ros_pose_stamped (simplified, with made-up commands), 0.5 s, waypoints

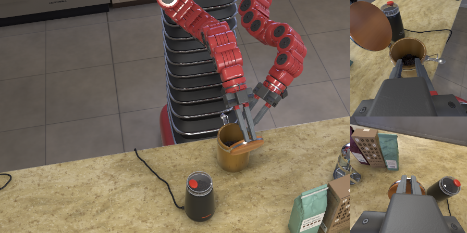R 809 -30 248, 79 12 -61, 15 -99 0, 10. L 680 -4 145, 42 -68 -60, -85 -53 0, 30. Camera 1668 -337 1399, -65 7 -76, 16 99 -5
right_pose: {position: {x: 0.8095, y: -0.0299, z: 0.2477}, orientation: {x: -0.894, y: -0.066, z: -0.443, w: 0.032}}
right_gripper: {position: 0.0099}
left_pose: {position: {x: 0.6803, y: -0.0041, z: 0.1449}, orientation: {x: 0.782, y: -0.434, z: 0.392, w: 0.217}}
left_gripper: {position: 0.0304}

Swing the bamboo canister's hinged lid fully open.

right_pose: {position: {x: 0.8100, y: -0.0304, z: 0.2463}, orientation: {x: -0.894, y: -0.066, z: -0.442, w: 0.032}}
right_gripper: {position: 0.0349}
left_pose: {position: {x: 0.6805, y: -0.0041, z: 0.1399}, orientation: {x: 0.784, y: -0.435, z: 0.386, w: 0.215}}
